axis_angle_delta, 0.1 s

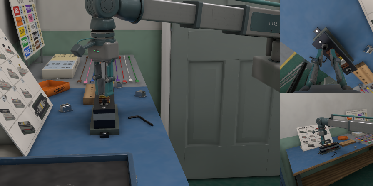R 758 369 964, 0 -1 -100, 77 -64 0, 20. Base. Camera 743 1370 1217, -8 -96 -25, -100 8 0

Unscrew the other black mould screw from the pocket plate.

position: 0.0 0.9 -1.6; rotation: 0.07 0.00 -1.00 7.3
base: 0.0 0.0 0.0
